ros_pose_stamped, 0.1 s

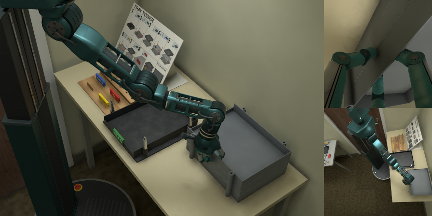R 599 -64 108, 26 22 -94, 72 61 34, 13, tips 0 -12 152, 14 8 153, -13 8 154. Base. Camera 513 -1141 1363, -7 73 -68, 99 10 0
pose: {position: {x: 0.5993, y: -0.0642, z: 0.1077}, orientation: {x: 0.415, y: 0.894, z: 0.155, w: 0.071}}
gripper: {position: 0.0127}
thumb: {thumb_x: 0.0000, thumb_y: -0.0120, thumb_z: 0.1525}
index: {index_x: 0.0142, index_y: 0.0082, index_z: 0.1534}
middle: {middle_x: -0.0135, middle_y: 0.0078, middle_z: 0.1538}
base: {forward: 0.0000, left: 0.0000, turn_left: 0.000}

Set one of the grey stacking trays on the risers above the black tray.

pose: {position: {x: 0.5978, y: -0.0648, z: 0.1066}, orientation: {x: 0.415, y: 0.894, z: 0.155, w: 0.070}}
gripper: {position: 0.0000}
thumb: {thumb_x: 0.0000, thumb_y: -0.0076, thumb_z: 0.1528}
index: {index_x: 0.0082, index_y: 0.0042, index_z: 0.1524}
middle: {middle_x: -0.0065, middle_y: 0.0038, middle_z: 0.1528}
base: {forward: 0.0002, left: 0.0000, turn_left: 0.000}
